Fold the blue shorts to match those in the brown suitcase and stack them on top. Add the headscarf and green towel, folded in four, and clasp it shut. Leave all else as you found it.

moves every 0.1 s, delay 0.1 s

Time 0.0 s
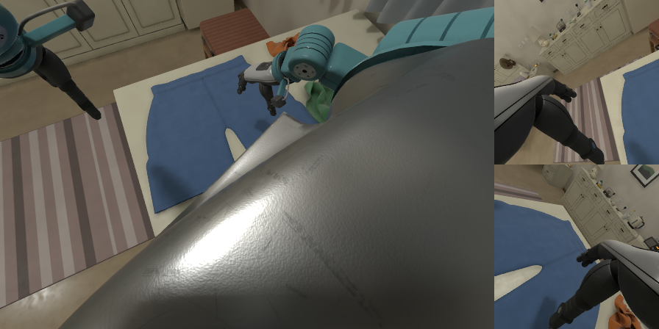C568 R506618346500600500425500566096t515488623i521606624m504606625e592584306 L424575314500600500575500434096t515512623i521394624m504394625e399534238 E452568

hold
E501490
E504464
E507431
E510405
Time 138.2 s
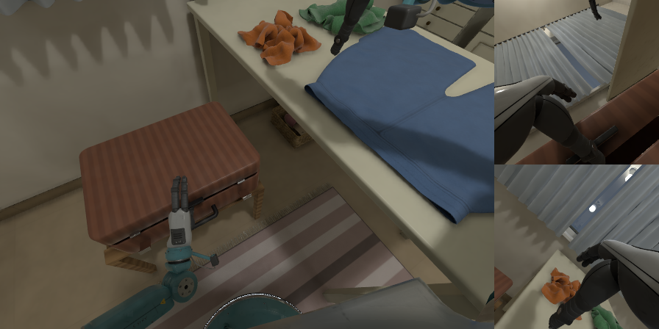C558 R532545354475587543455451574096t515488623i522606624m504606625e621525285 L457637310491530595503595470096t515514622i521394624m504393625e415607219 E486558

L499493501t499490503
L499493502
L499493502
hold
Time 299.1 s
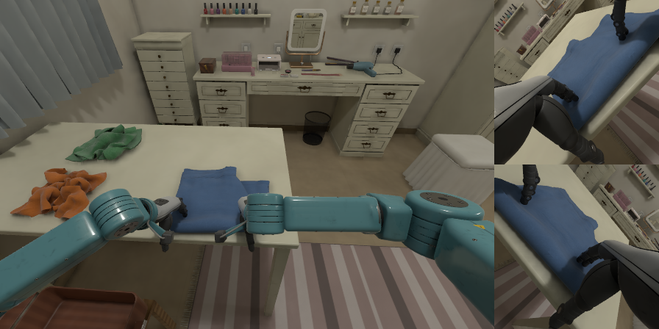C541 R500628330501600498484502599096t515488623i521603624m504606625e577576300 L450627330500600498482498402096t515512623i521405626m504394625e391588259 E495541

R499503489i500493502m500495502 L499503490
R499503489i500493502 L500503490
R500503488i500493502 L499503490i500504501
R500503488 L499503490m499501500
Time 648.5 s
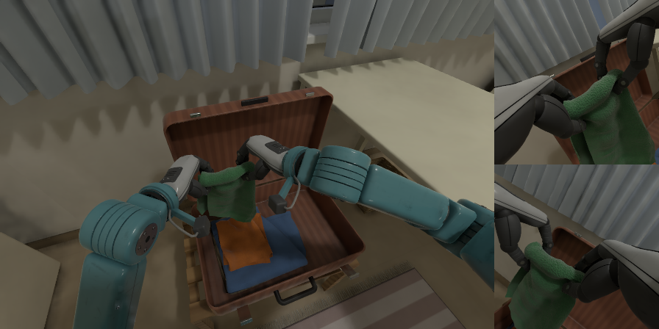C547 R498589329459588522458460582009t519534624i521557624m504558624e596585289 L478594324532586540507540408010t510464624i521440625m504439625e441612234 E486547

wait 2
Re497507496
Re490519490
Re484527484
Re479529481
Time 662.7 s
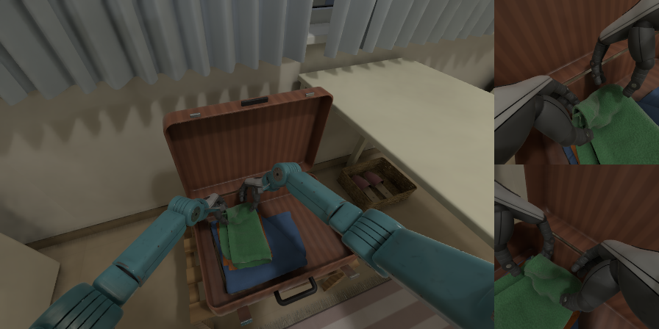C547 R500663355474591468450516585045t515517624i521577625m504577625e560596291 L480666344546589493516484403044t515483624i521424626m504424626e437598260 E486547

R505486501502500501500 L497486497502500500500
R505486499502500501500 L496487495502500500500
R507487498502500501500 L496487494502500501500e486503492
R508487497503499501500 L495488493503500501500
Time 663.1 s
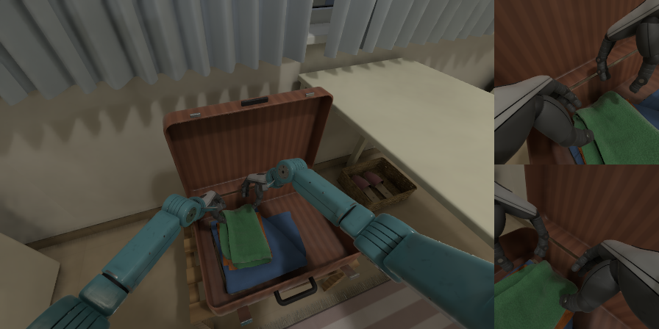C547 R503656355473592471450512586047t515516624i521578625m504578625e567598289 L478659343544589496517487402046t515484624i521422626m504422626e430601255 E486547

R509488497503500501500 L495489493503500501500
R509488497503500501500 L495488493503500501500
R508487497503500501500 L495488493503500501500
R508488497503500501500 L494488493503501501500
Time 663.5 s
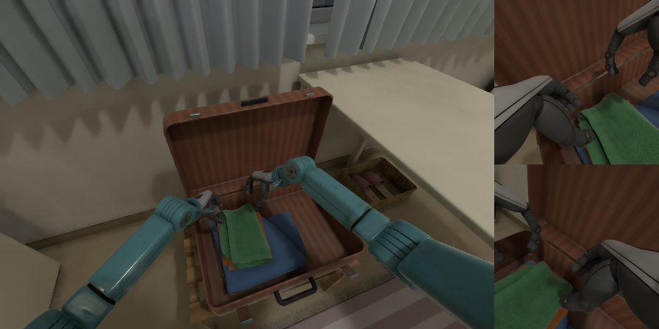C547 R506651354472593476450507586047t515516624i521578625m504578625e574599286 L476654340543590500517493402047t515484624i521422626m504422626e426603251 E486547

R508488497503500501500 L495488493503501501500
R509488496503500501500 L495489493503500501500
R509487497503500501500 L496488493503500501500
R508488497502500501500 L495488493503500501500
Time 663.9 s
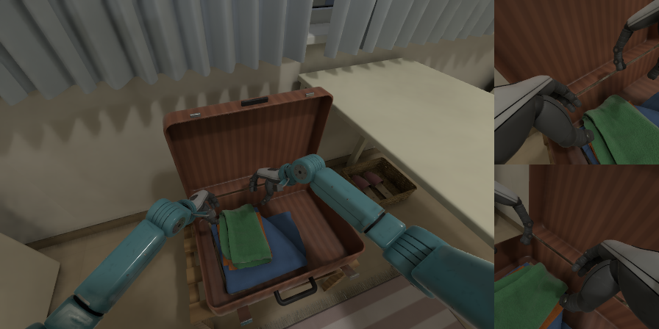C547 R510647353471593480450503586047t515516624i521578625m504578625e578599284 L474650337542591504516497401047t515484624i521422626m504422626e423604247 E486547

R508489497502500501500 L496489493
R505493498 L497494496501500500500
L499498499
hold
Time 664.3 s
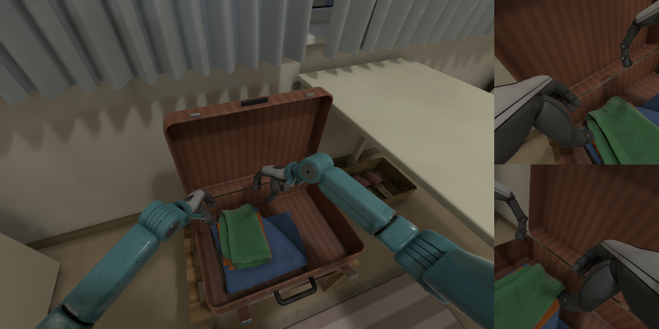C547 R512643352470594482450500586047t515516624i521578625m504578625e583599282 L472646335541591506516500401047t515484624i521422626m504422626e420604244 E486547

hold
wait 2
R500489500503501496500 L497495497501500506500
R500477500506502493500t501500500i500499500m500499500 L495491494502501511500
R500471500507502491500 L494489493502501513500
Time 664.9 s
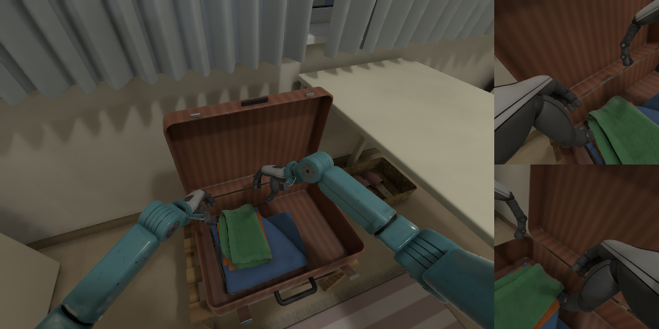C547 R512640352473595485450500587047t515516624i521578625m504578625e584598283 L471645334536593507516502401047t515484624i521422626m504422626e419604244 E486547

R500472500506502491500t500501500 L493490493501501514500
R500473500506503491500t500501500 L493490494501501514500
R500472500506503491500e500492511 L494490494501502514500
R500472500506502490500i500499500m500499500 L494490494501502514500
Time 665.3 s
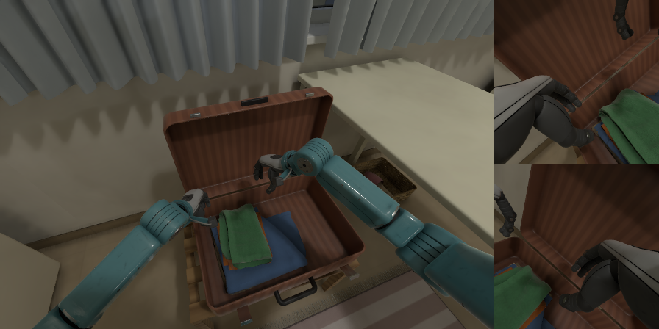C547 R513629352484598494453498588046t515516624i521577625m504577625e584597285 L468641332519598509514506401047t515484624i521422626m504422626e418604245 E486547

R501472500506502491500 L494490493502501513500t500499500i500501500m500501500
R500471500504502493500t500504500i500497500m500498500 L492491491502501510500e493497499
R500470502503502495500t500502500i500499500m500499500 L490493490503501506500e489498495
R500468503t500504500i500497500m500498500 L488494489504500503500e487500489
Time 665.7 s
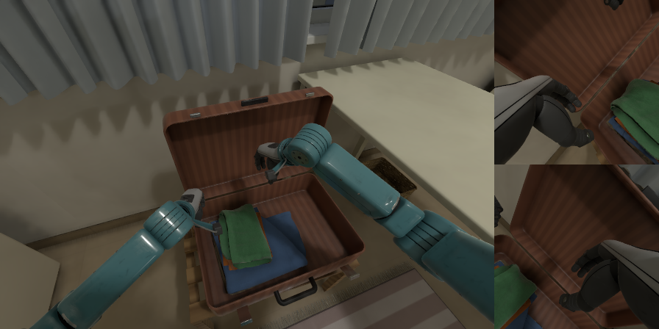C547 R513615353497600503456496590042t515518624i521575625m504576625e582592291 L464637328500599512510512401045t515483624i521423626m504423626e415603245 E486547

R500467503t500499500i500499500m500499500 L489495488505500501500i500501500m500501500e486501485
R500466503500501500500t500500501 L488495487505501501500
R500467503t500499500 L487496487505501501500t500499500
R501467504t500501500 L487496487505500501500
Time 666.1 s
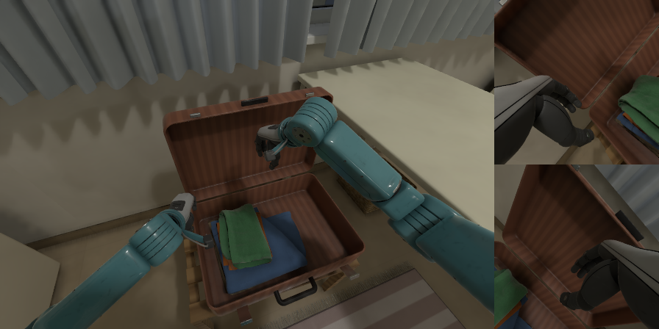C547 R514601354499600504457496590040t515519625i521574625m504575625e580586297 L459634323498598519509519402044t515483624i521424626m504424626e409603238 E486547

R501466504t500502500i500499500m500499500 L488495488505500500500i500501500m500501500
R501466503500501500500t500501500 L487495488504500500500
R500467503t500501500 L487495487504501500500i500502500
R500467504499501500500m500499500 L487495488505501501500t500499500i500501500
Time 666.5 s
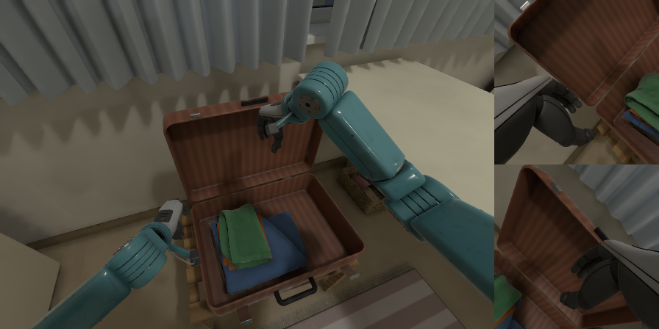C547 R514588355499600504458496591038t515520625i521573625m504574625e577581301 L454632319498597525509525404043t515482624i521424626m504424626e405602232 E486547

R500467506499501500500t500501500 L487496487505500501500
R498469511498501499500m500499500 L487497486506500500500
R496471516496502498500 L486498485506501500500
R494472518495502498500t500505499i500497499m500498499 L485499485506501501500
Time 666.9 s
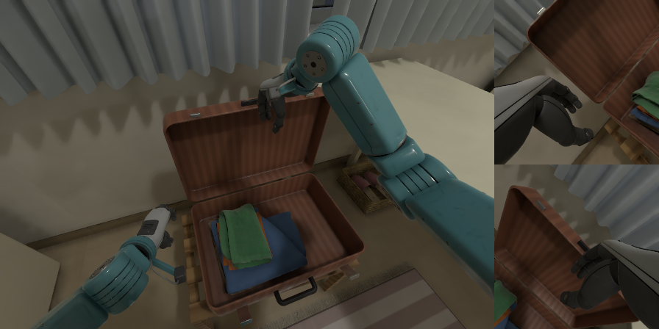C547 R514574358499600502459498591037t515521624i521573625m504573625e573573307 L448630313497594533508533406042t515482624i521425626m504425626e399601223 E486547

R494472518495501498500t500502500i500498500m500498500 L485499485506500501500e484489478
R495472519496501498500t500504500i500497500 L485499485506500500500e484488478
R495474520496502498500t500508498i500495499m500497499 L485499485506501500500
R493488524494503500500t500499500i500500501m500500501 L488500487505501501500
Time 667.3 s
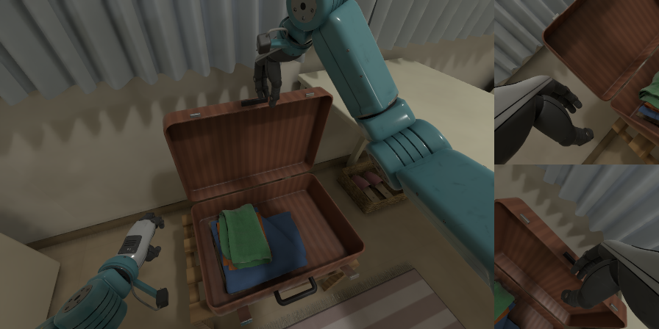C547 R511561367503600494462507592031t516524624i521570625m504571625e562556315 L441630306497590542507543410041t515482624i521425626m504425626e391595211 E486547

R491502529492504501500i500502500m500501500 L492500490505501501500
R490510532491504501500 L493501491504501500500
R490510531492504501500i500501500 L494501492504501500500
R494507519496503501500 L496500495
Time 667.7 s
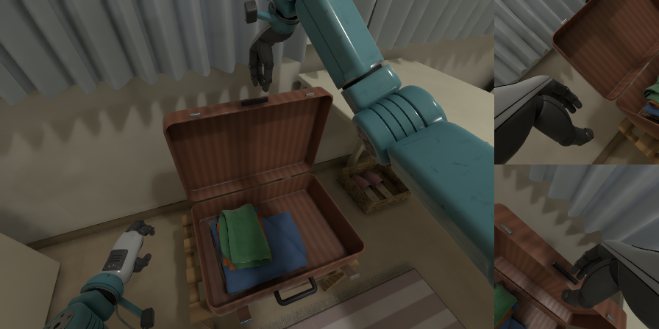C547 R507561379501598481466519592033t515523624i521571625m504571625e551544316 L437629302497587549505549413041t515482624i521425626m504425626e388592204 E486547

hold
hold
hold
hold
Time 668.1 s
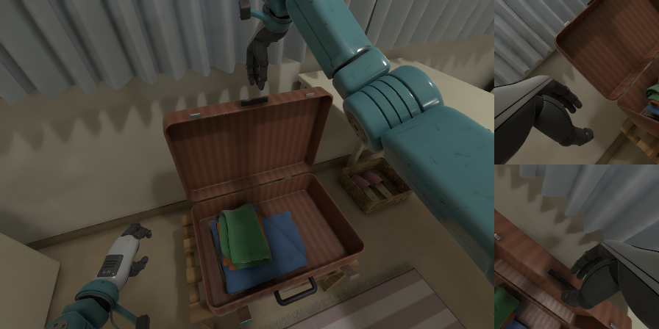C547 R506562382500598479468520593033t515523624i521571625m504571625e549542315 L436629301497587550504550414041t515482624i521425626m504425626e388592203 E486547

R500504501501500499500t500502500i500498500
R499508502502500498500t500506499i500496499m500498500
R498510502502500498500t499500500i500499500m500499500
R498509502502500498500t500504500i500497500m500498500
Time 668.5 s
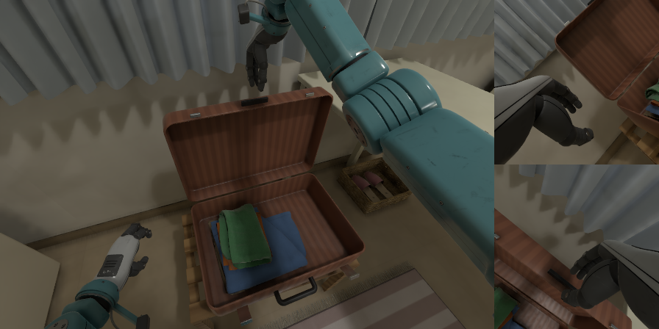C547 R506564382501598480468519593031t515525624i521569625m504571625e549544315 L437629301497587550504550414041t515482624i521425626m504425626e388592203 E486547

R498509501502500497500t500500501i500499500
R498509501502500497500t500501500
R498510501t500506499i500496499m500497500
R499509501t500502500i500498500m500496500
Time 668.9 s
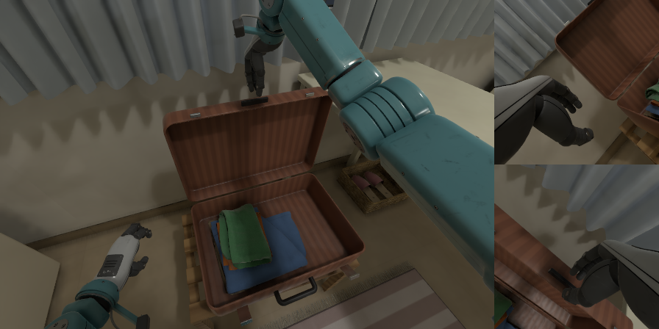C547 R506568383505598483469518593027t515527624i521567625m504569625e549546315 L437629301497587550504550414041t515482624i521425626m504425626e388592203 E486547

R500510501t500503500i500499500m500499500
R500509501t501507498i500497499m500499499
R500506501t500500499i500501500m500499500
Rt500504499i500497500m500497500
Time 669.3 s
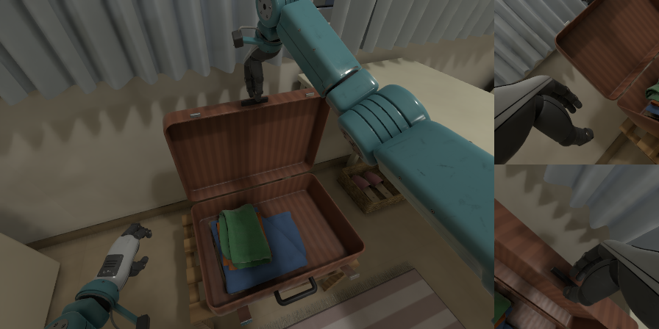C547 R505572383505598483469518593018t516533623i521564624m504567625e549549315 L437629301497587550504550414041t515482624i521425626m504425626e388592203 E486547

Rt500508498i500495499m500496499
Rt501512497i499492498m500496499
Rt500495502i500502501m500501501
R500501500t499490503i500505502
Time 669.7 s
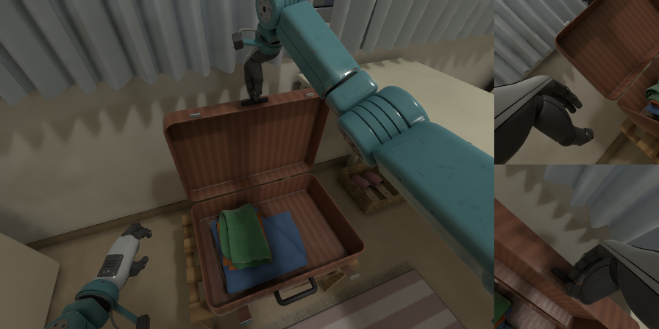C547 R505573383505598483469518593005t516541621i521558623m504562624e549549315 L437629301497587550504550414041t515482624i521425626m504425626e388592203 E486547

R500502500m500502501
R500502500
R500502500
R500503500
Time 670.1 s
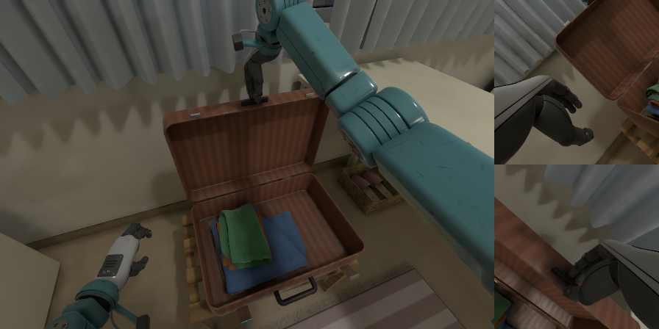C547 R505573383505598483469518593020t515530624i521564625m504565625e549549315 L437629301497587550504550414041t515482624i521425626m504425626e388592203 E486547

R500503500
R500503500
R500503500
R501503500
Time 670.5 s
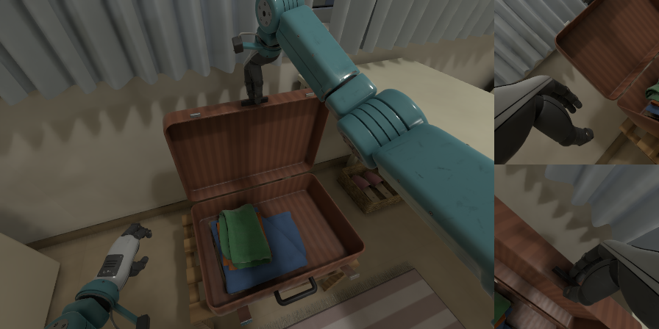C547 R505574383505598483469518593020t515529625i521564626m504565625e549550315 L437629301497587550504550414041t515482624i521425626m504425626e388592203 E486547

R501502500
R500502499
R499502499
R500502500
